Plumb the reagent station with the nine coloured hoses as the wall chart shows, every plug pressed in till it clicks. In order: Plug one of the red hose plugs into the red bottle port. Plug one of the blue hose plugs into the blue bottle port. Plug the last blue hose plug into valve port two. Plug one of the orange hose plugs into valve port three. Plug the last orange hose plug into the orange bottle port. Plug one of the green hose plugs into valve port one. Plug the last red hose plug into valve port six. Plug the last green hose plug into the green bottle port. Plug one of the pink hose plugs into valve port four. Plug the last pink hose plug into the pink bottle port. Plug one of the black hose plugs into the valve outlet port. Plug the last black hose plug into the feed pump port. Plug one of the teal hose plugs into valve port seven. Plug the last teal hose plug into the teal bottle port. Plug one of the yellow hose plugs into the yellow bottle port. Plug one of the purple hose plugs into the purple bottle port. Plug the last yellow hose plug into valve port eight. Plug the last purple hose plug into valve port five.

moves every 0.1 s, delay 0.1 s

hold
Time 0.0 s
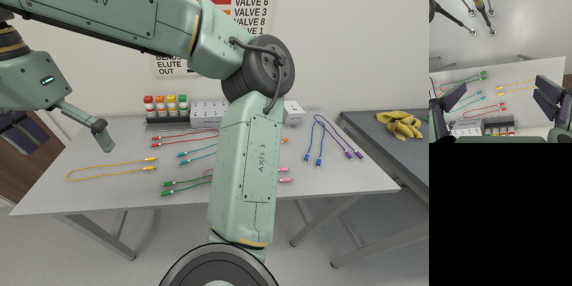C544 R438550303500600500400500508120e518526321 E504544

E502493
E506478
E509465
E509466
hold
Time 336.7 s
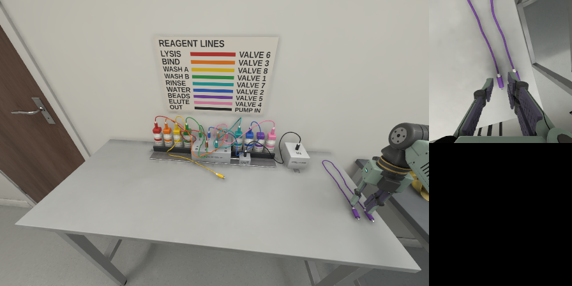C536 R622616328496600494587500451028e591569249 E506536

R500516500
R500512500
R500507500
hold
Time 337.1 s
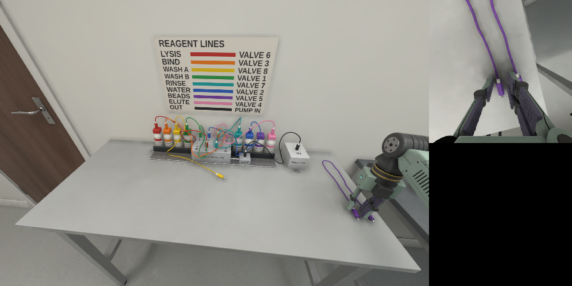C536 R622622328496600494588500452028e591572248 E506536

R500501500
R500500500500500500472
hold
hold
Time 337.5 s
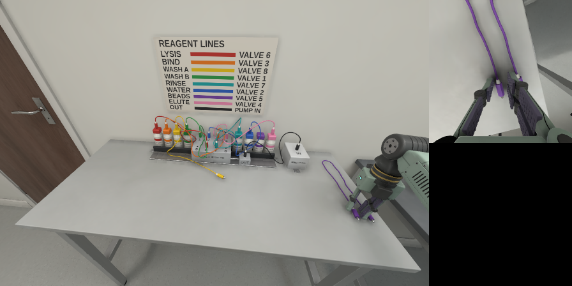C536 R622623328496600494588500452025e591572248 E506536

hold
hold
hold
hold
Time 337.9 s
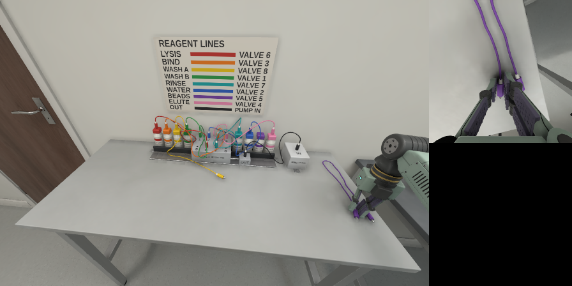C536 R622623328496600494588500452013e591573248 E506536

R500498500
R500495500
R500487501
R500479501
R500475500
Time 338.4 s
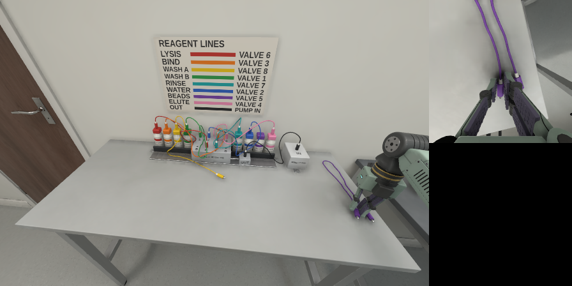C536 R622620328496600494588500452013e591571248 E506536

R500476499
R500483500
R500491500e499492502
hold
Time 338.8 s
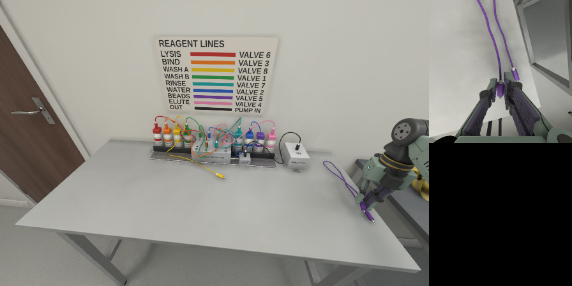C536 R622611328496600494588500452013e591568250 E506536

hold
R500500500
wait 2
R500498500
R499494500501502499500
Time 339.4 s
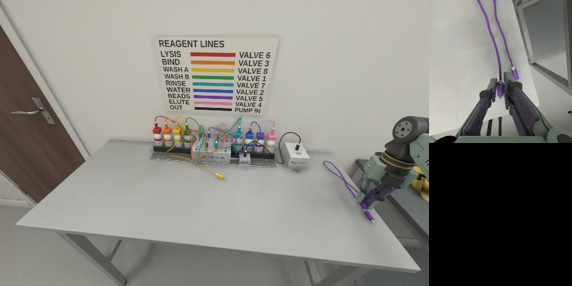C536 R622610328496600494588500452013e590566250 E506536

R498484501503507499500
R497473502507511498500
R494460505512514497500e497485482
R490451507516514496500e496483476
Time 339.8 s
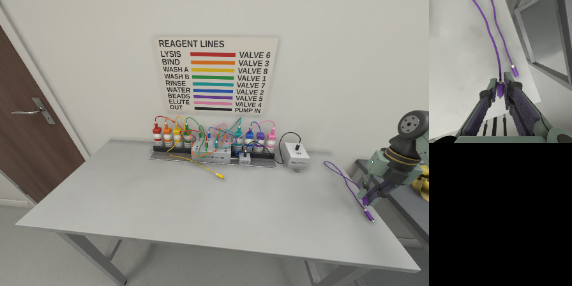C536 R621604328498600499583501444013e590564248 E506536

R484446510519508495500e495484474
R478446514520500494500
R470449518520495493500
R465453522520494493500e497496484
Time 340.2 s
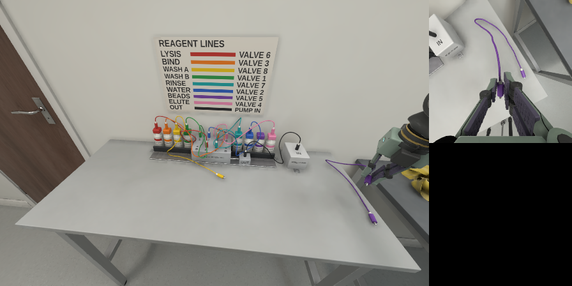C536 R615583333507597524577510437013e588558238 E506536

R458460526521493492500e498499486
R455468528521493491500e500504492
R451476532520493490500e501506496
R450482533520494490500e502507501
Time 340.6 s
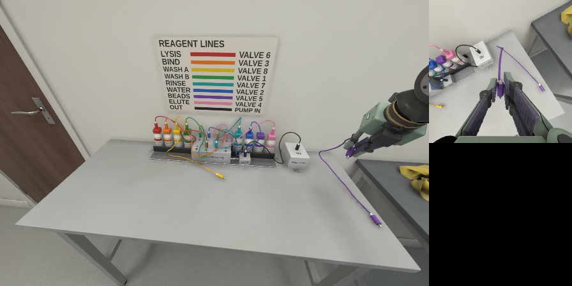C536 R599566343515585551584516448013e587557233 E506536

R448489536520494489500e503508505
R448495537520494489500e504510510
R450503539520495488500e504509516
R452509540520496488500
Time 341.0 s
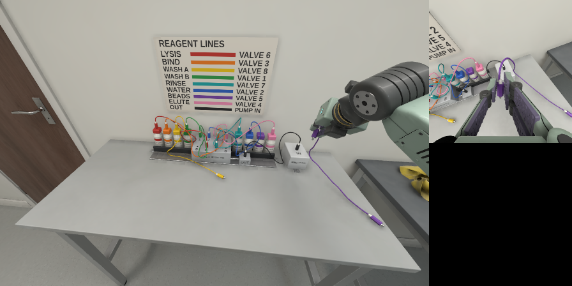C536 R578560358522564573590515459013e588559235 E506536

R455516541520496488500
R459522542519496488500
R466528543519497487500
R473534543519498487500
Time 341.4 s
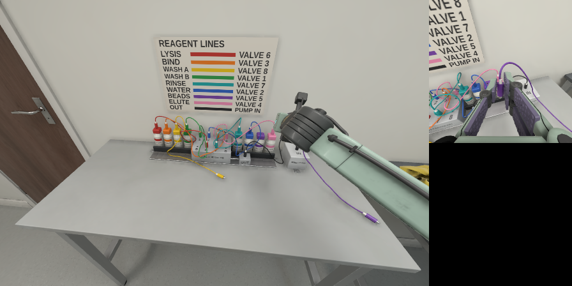C536 R560566375527538589594508468013e590565247 E506536

R483536541517499489500
R491534537513499491500
R499525532507500494500
R504517528503500497500
